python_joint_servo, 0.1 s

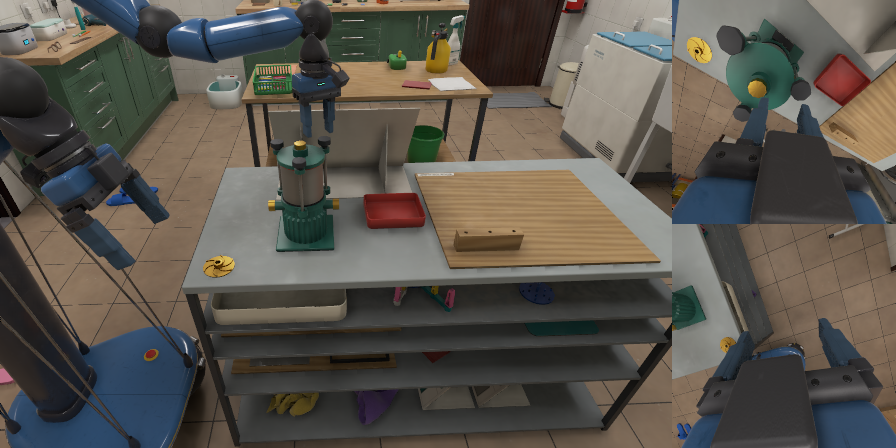R joints 7 -6 133 0 -102 0, 449 -261 327, 43 -5 -90, -11 -99 0, 94. L joints -5 46 55 0 -100 121, 685 167 302, 0 0 -100, 90 44 0, 43. Torso joints 845. Base. Camera 729 -718 682, -1 80 -59, 100 0 -1
right.servo_j([0.126, -0.103, 2.330, 0.007, -1.777, -0.008])
right.gripper.move(0.094)
left.servo_j([-0.080, 0.802, 0.953, 0.002, -1.750, 2.109])
left.gripper.move(0.043)
torso.move(0.845)
base.move(0.000, 0.000, 0.000)

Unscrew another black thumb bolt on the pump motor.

left.servo_j([-0.104, 0.777, 1.016, 0.004, -1.789, 1.689])
